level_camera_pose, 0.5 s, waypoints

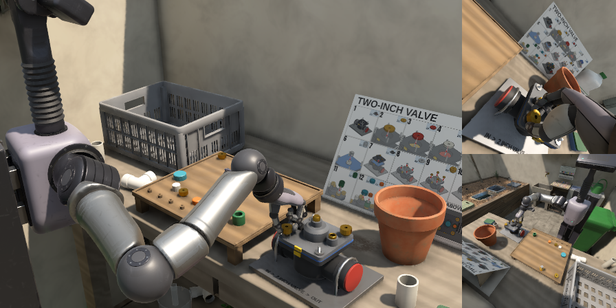R 93 642 999, -1 100 0, 87 0 49, 19, tips 12 24 104, 20 55 105, 4 55 105, -8 37 47. Base. Camera 768, -2 42 91, 100 4 0
R523660500499600500587500549019t500500500i500500500m500500500r500500500 B500500500

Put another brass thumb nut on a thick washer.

R523659500500600500587500549005t501513496i499494499m500494498
